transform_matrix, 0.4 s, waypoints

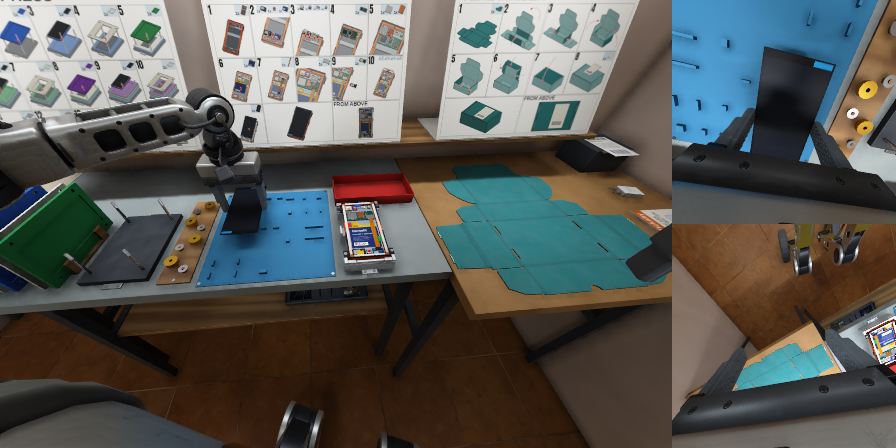R 295 -260 247, 0 0 -100, 0 100 0, 110. L 466 334 52, 0 -1 -100, -34 94 -1, 77. Base. Head 15 45. Camera 118 21 407, 68 18 -71, 26 -97 0
right matrix: -1.000 0.001 0.000 0.295 0.001 1.000 0.000 -0.260 0.000 0.000 -1.000 0.247; gripper: 0.110
left matrix: -0.941 -0.339 0.000 0.466 -0.339 0.941 -0.007 0.334 0.002 -0.006 -1.000 0.052; gripper: 0.077
base: 0.000 0.000 0.000
head: 0.261 0.786

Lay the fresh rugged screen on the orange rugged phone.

right matrix: -1.000 0.001 0.000 0.295 0.001 1.000 0.000 -0.260 0.000 0.000 -1.000 0.246
left matrix: -0.941 -0.338 0.006 0.479 -0.338 0.941 -0.001 0.174 -0.005 -0.002 -1.000 0.059; gripper: 0.073
